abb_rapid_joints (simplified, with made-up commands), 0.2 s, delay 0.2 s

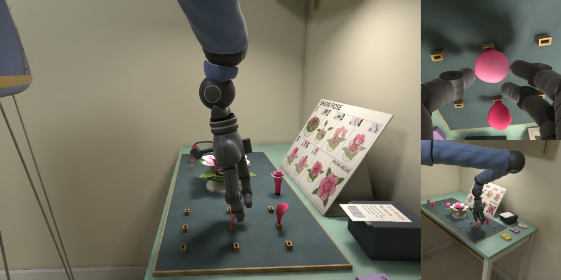R joints 90 53 -121 112 -59 -23 84, 676 -364 873, 18 -8 -98, 47 88 1, 38, tips 0 -31 176, 15 34 178, -15 24 177. Torso joints 854. Base. Camera 435 -926 1174, 28 93 -23, 96 -29 -2
MoveAbsJ [89.7,52.8,-120.6,111.9,-59.2,-22.6,83.7], v10, fine, tool0;
g_MoveTo 38.1;
Set_thumb [0.0,-31.4,176.1];
Set_index [15.2,34.2,178.2];
Set_middle [-15.2,24.2,176.5];
Set_torso [853.5];
Set_base [0.0,0.0,0.0];

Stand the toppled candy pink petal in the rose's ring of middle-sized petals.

MoveAbsJ [89.5,52.8,-120.7,112.0,-59.1,-22.7,83.7], v10, fine, tool0;
g_MoveTo 40.4;
Set_thumb [0.0,-32.4,176.1];
Set_index [15.2,33.0,178.2];
Set_middle [-15.2,29.9,177.6];
